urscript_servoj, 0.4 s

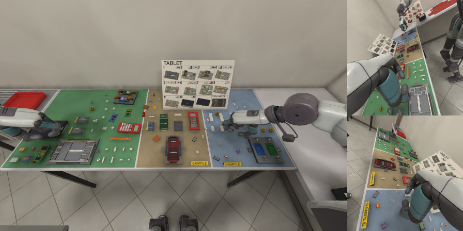R joints 63 86 -75 132 83 -40 -15, 427 -285 131, -1 0 -100, 53 85 -1, 9, tips 24 37 133, 26 80 136, 9 54 93. L joints 98 108 -96 123 119 -63 -64, 357 476 225, 0 0 -100, -34 94 0, 8, tips 24 -38 133, 26 -79 135, 9 -54 93. Torso joints 553. Base. Head 0 53. Camera 123 0 665, 60 0 -80, 0 -100 0
servoj([1.1055, 1.5025, -1.3068, 2.3090, 1.4482, -0.7003, -0.2672]) # right
rq_move(235) # right
set_thumb([0.024, 0.037, 0.133]) # right
set_index([0.026, 0.080, 0.136]) # right
set_middle([0.009, 0.054, 0.093]) # right
servoj([1.7154, 1.8776, -1.6822, 2.1553, 2.0720, -1.0961, -1.1155]) # left
rq_move(237) # left
set_thumb([0.024, -0.038, 0.133]) # left
set_index([0.026, -0.079, 0.135]) # left
set_middle([0.009, -0.054, 0.093]) # left
set_torso([0.553])
set_base([0.000, 0.000, 0.0000])
set_head([0.0008, 0.9213])

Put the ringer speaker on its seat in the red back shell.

servoj([1.0875, 1.2396, -1.3688, 2.2896, 0.9720, -0.7520, 0.2532]) # right
rq_move(236) # right
servoj([1.7156, 1.8791, -1.6834, 2.1552, 2.0737, -1.0952, -1.1180]) # left
set_base([0.000, 0.000, 0.0001])
